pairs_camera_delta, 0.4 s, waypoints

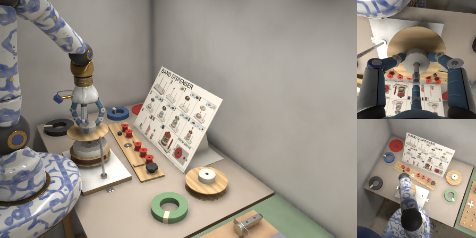R -321 18 1063, -5 90 44, -14 -44 89, 52, tips 0 -34 147, 30 17 146, -29 16 146. Base. Camera 676, 4 -89 -46

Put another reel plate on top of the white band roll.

position x=-2 y=+35 z=+17 rotation rx=+1.0 ry=+0.3 rz=-0.2 grip=-14 thumb thumb_x=+0 thumb_y=+9 thumb_z=-2 index index_x=-10 index_y=-7 index_z=-3 middle middle_x=+10 middle_y=-7 middle_z=-3 | base forward=+0 left=+0 turn_left=+0.0
